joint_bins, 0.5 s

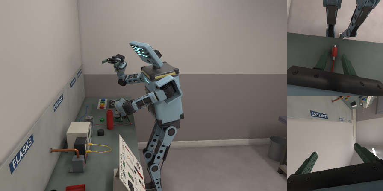R joints 72 42 -13 128 -100 65 10, 423 -146 1396, 58 81 -7, -81 57 -11, 110. L joints 72 -10 -99 72 88 -87 -111, 256 -111 828, -41 11 -91, 25 97 0, 40. Torso joints 504. Base. Camera 596 1825 1776, -23 -92 -32, -97 23 2

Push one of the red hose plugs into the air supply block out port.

128 128 128 128 128 128 128 255 124 126 126 121 126 130 122 93 128 128 128 128
